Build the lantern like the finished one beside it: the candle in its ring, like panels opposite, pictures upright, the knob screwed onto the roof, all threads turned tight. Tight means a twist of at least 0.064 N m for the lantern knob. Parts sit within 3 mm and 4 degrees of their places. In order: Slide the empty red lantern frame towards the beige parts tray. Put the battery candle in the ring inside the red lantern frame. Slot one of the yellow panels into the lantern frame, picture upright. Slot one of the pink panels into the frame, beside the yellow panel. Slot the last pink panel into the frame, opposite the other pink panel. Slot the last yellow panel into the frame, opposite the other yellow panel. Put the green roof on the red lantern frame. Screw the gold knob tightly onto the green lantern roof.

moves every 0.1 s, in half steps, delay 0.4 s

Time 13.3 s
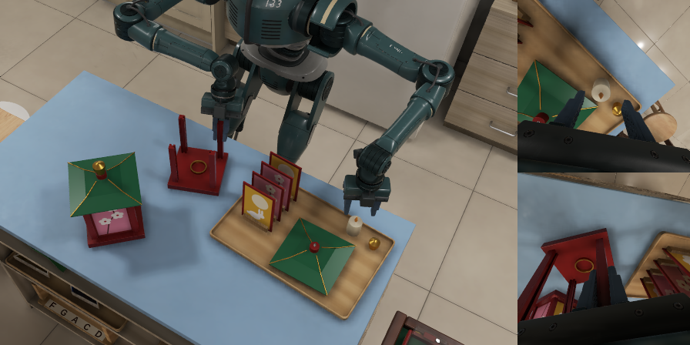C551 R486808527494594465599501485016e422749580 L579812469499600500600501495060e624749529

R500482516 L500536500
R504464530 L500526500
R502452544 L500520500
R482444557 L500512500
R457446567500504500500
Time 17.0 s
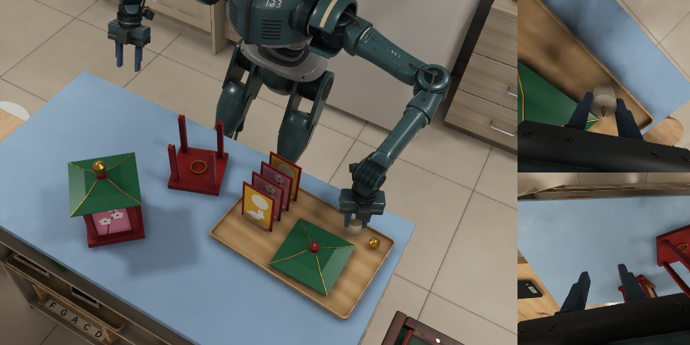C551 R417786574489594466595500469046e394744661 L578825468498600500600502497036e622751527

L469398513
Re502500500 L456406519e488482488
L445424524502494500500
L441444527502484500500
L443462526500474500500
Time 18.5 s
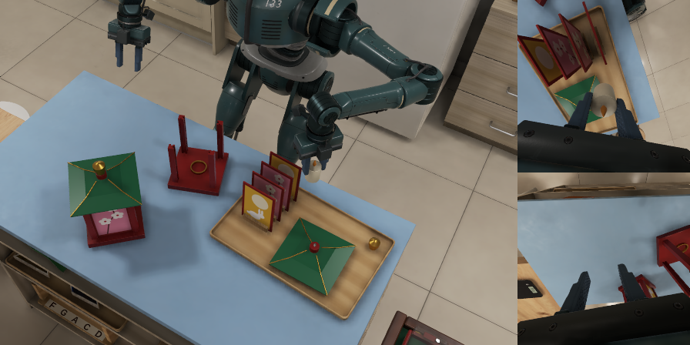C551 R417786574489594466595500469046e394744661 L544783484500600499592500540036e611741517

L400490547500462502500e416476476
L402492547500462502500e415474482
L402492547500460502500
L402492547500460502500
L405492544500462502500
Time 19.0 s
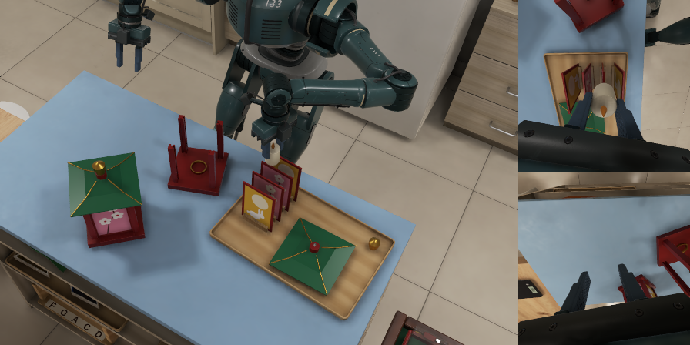C551 R417786574489594466595500469046e394744661 L518781496500600500573500569036e591738508

L419496538500462500500
L432502532500462500500
L441508527500462502500
L445518526500464502500
L443542526500478502500
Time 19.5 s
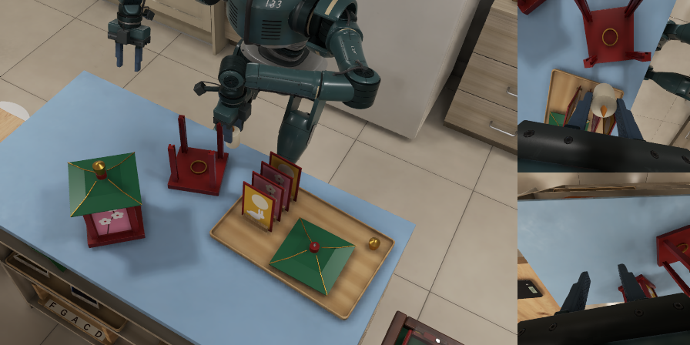C551 R417786574489594466595500469046e394744661 L492779507500600500545500589036e568732504

L442568529500492500500e441522509
L455584521
L474586514
L491576505
L496560503
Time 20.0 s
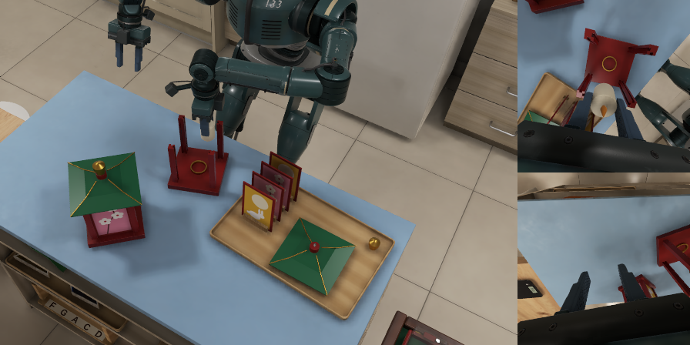C551 R417786574489594466595500469046e394744661 L476783515499600500516500599036e551733505

L500550500
L500544500
L502538500
L500528500
L500514500
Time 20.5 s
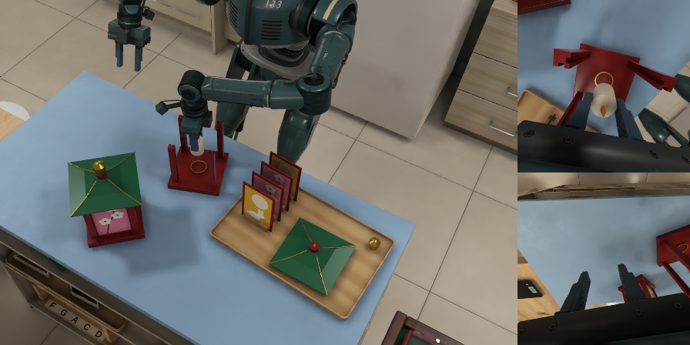C551 R417786574489594466595500469046e394744661 L469803518500600501516500599036e544741506

L500504500
hold
hold
L500508500498500502500
L500518502
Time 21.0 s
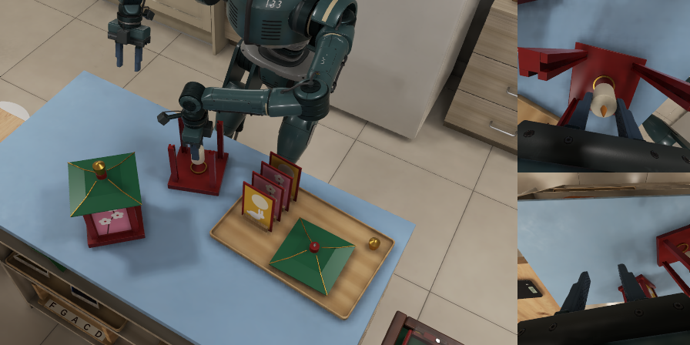C551 R417786574489594466595500469046e394744661 L469812518500600501516500599036e543746506

L502526502
L502528500
L500530500
L500528500
L500524500
L500520500
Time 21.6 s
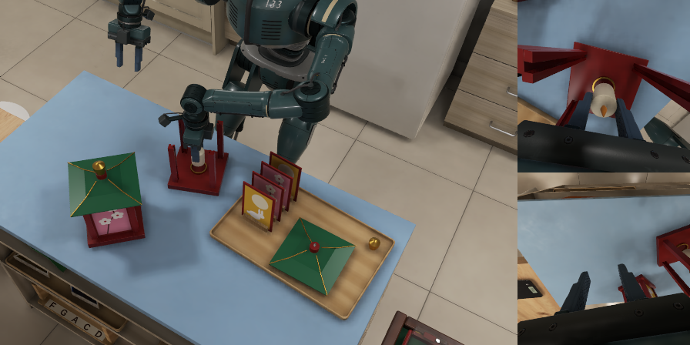C551 R417786574489594466595500469046e394744661 L469815518498600500516501599036e543747506

hold
hold
L500506500500502502500
hold
hold
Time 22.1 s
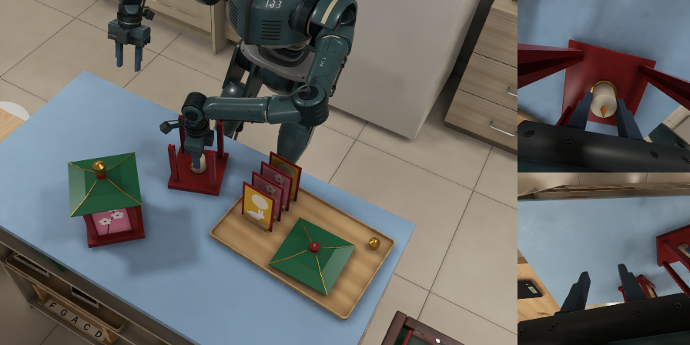C551 R417786574489594466595500469046e394744661 L469822518499600500516501599037e543751506

L500506500500500500510
hold
hold
hold
L500496500
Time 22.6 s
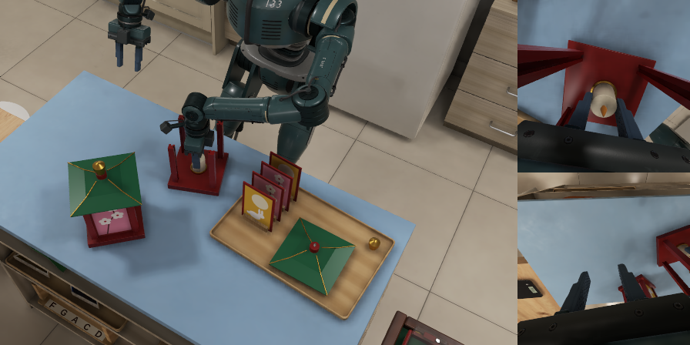C551 R417786574489594466595500469046e394744661 L469822518498600500517501599036e543751506

L500488500
L500476500
L500458500
L500438500
L502422498
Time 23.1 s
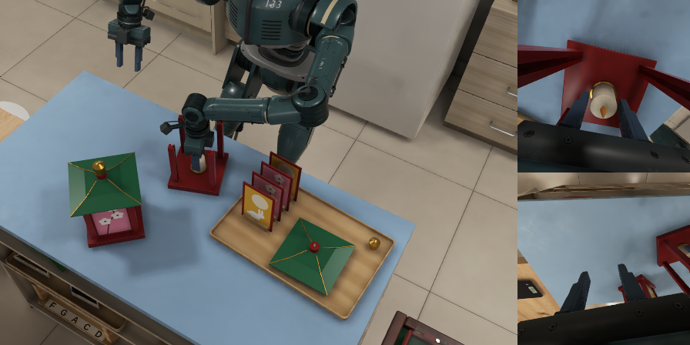C551 R417786574489594466595500469046e394744661 L469822518498600500517501599046e543751506

L506414497
L517406493500498500500e520446499
L531402489500500500500
L548408483500504500500
L564418479500508498500
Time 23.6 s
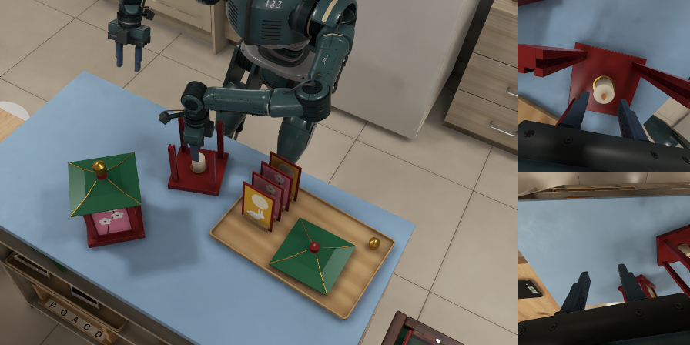C551 R417786574489594466595500469046e394744661 L469810518498600499517501599046e544745506

L579434474500516498500
L589448471502526498500
L596464468502528498500
L600474465500524498500
L602478467500520498500
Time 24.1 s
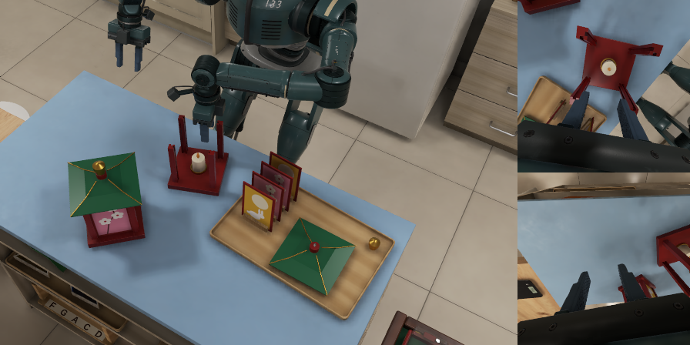C551 R417786574489594466595500469046e394744661 L479786515498600499519501598046e555733505

L602480467500520500500
L600482467500524500500e594508523
L600492467502524498500e589510527
L591514471502520498500
L577540475500514498500
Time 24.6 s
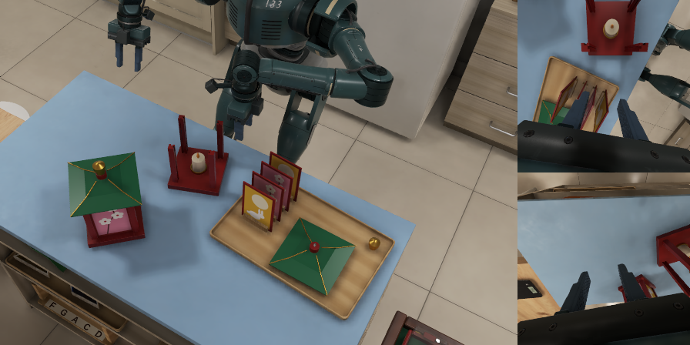C551 R417786574489594466595500469046e394744661 L504776507499600499540501592046e580732506

L552560482500508498500
L527566490
L510556497
L504536499
L500516500
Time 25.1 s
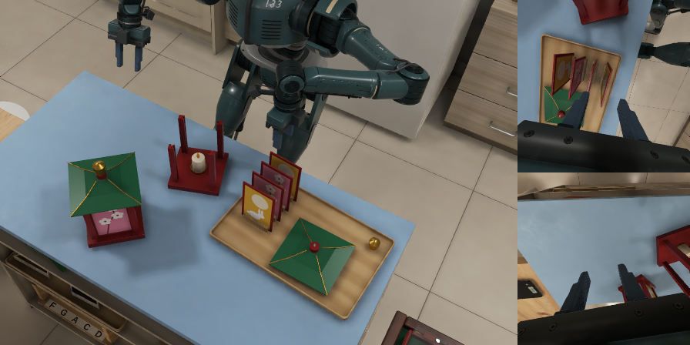C551 R417786574489594466595500469046e394744661 L529778500498600500556501583046e602737513

L500506500
hold
L500500500
L500500500500500500475
L500508500
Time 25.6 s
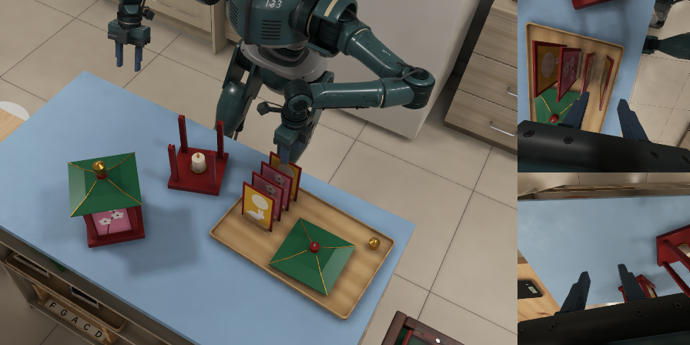C551 R417786574489594466595500469046e394744661 L532789498499600500557500582046e606742515

L500520500
L500536500
L500546498
L500546500
L500538500498500500500
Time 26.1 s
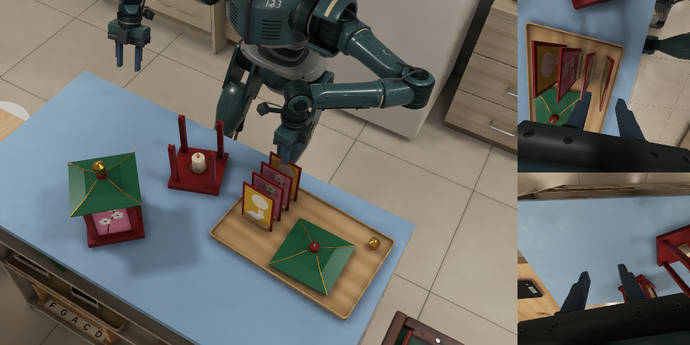C551 R417786574489594466595500469046e394744661 L532790498499600500557501582035e606742515

L500528500
L500520500
L500512500
hold
hold
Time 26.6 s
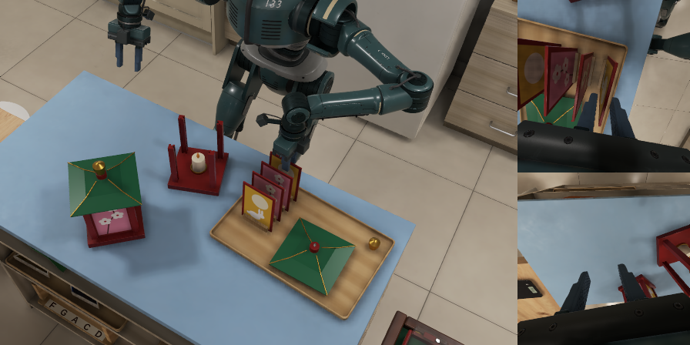C551 R417786574489594466595500469046e394744661 L532800498499600500557501582021e607745514

hold
L500498500500500500478
hold
L500500500
hold
hold
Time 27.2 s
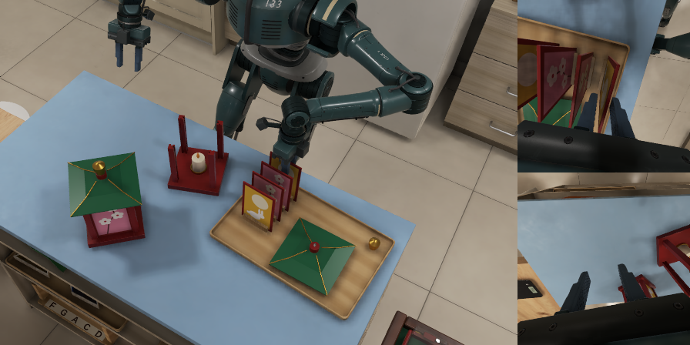C551 R417786574489594466595500469046e394744661 L532803498499600499557501582021e607746514

hold
L500494500
L500484500
L500464500
L500440500e496474501
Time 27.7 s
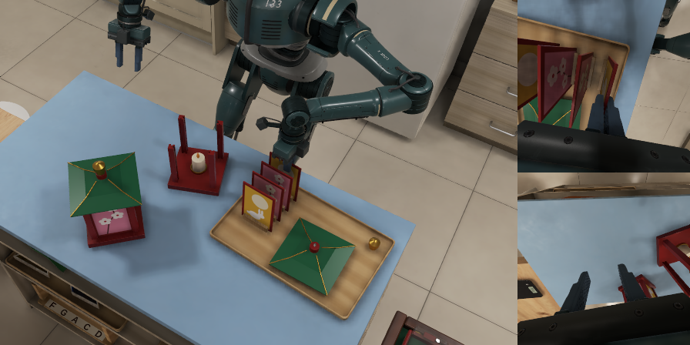C551 R417786574489594466595500469046e394744661 L532803498499600499557501582003e607746514

L498418500
R500500500 L492400501
L482394503
L471394506
L455402511500504500500
